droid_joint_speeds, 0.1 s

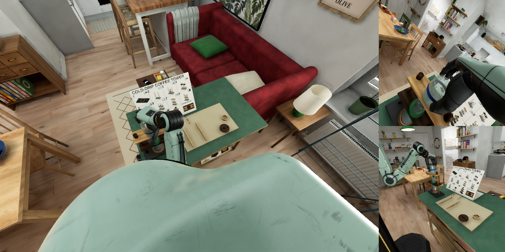R joints 31 1 135 34 -94 -30, 507 -96 318, 22 6 -97, 94 25 23, 84, tips 20 4 149, 31 108 150, 8 108 150, -13 49 77. Torso joints 839. Camera 84 -40 953, 40 -30 -86, -60 -80 0

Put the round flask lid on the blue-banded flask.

[0.00, 0.09, 0.08, 0.01, -0.14, 0.09, 0.27, 0.000, 0.000, 0.000, 0.000, 0.000, 0.000, 0.000, 0.000, 0.000, 0.000, 0.000, 0.000, 0.000]
